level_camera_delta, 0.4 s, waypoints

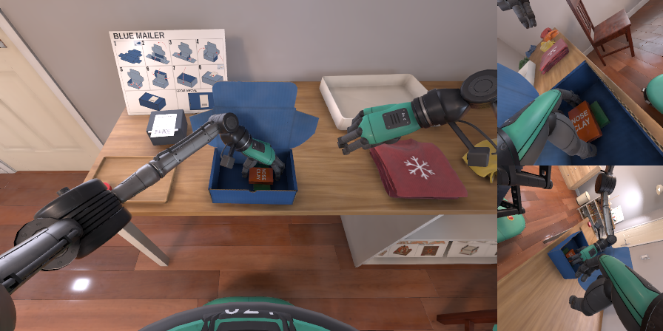R 259 381 354, -6 91 40, -99 0 -14, 36, tips 15 21 124, 24 72 125, 6 72 125, -10 40 66, -21 39 60. L 40 553 393, 0 100 0, -100 0 4, 85, tips 15 4 124, 24 -97 125, 7 -97 125, -10 -41 61, -22 -40 56. Base. Head 0 49. Camera 585, 0 79 61, 100 0 0

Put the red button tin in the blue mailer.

R500500500500500500501t501500499i500500500m500500500r500500500l501500499 L500496500500500500496t500496500i500504500m500503500r500501504l501500503 B500500500 E500499
